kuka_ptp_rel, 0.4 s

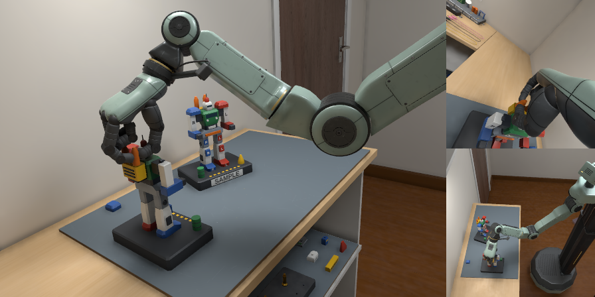R joints -20 45 82 31 -96 -43, 687 345 218, 8 6 -99, 27 96 8, 2, tips 24 40 128, 26 67 130, 8 54 76, -13 52 67. Torso joints 624. Base. Camera 137 724 476, 61 -71 -36, -78 -62 -8

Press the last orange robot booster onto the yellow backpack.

PTP_REL {A1 -0.26, A2 -0.32, A3 -0.14, A4 -0.82, A5 0.46, A6 -0.47}
GRIP(0.0)
